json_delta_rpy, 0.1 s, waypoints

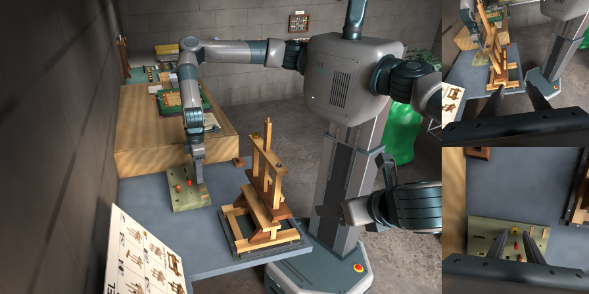R 588 -221 65, 0 0 -100, 35 94 0, 42. L 531 334 267, -27 -70 -66, -94 35 0, 60. Base. Camera 1054 623 759, -49 -71 -50, -81 58 -3

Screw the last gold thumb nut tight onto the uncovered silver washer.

{"right": {"position": {"x": -0.7, "y": -0.3, "z": -11.6}, "rotation": {"roll": 0.2, "pitch": -0.2, "yaw": -0.3}}, "left": {"position": {"x": 0.7, "y": -0.4, "z": -0.2}, "rotation": {"roll": -0.5, "pitch": -0.1, "yaw": 0.0}}, "base": {"forward": 0.4, "left": 0.5, "turn_left": 0.0}}
